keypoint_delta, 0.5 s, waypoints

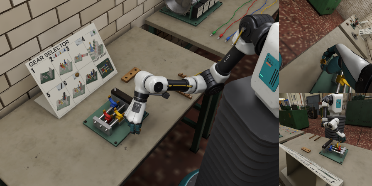R 4 1042 789, 0 100 0, -40 0 -92, 18, tips 15 29 124, 24 62 126, 6 62 125, -10 40 59, -21 41 53. Base. Camera 1954, 1 72 69, 100 -1 0

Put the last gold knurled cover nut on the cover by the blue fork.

R452431588496500487507500513t501515496i499492498m500493497r500502497l500501498 B500500500
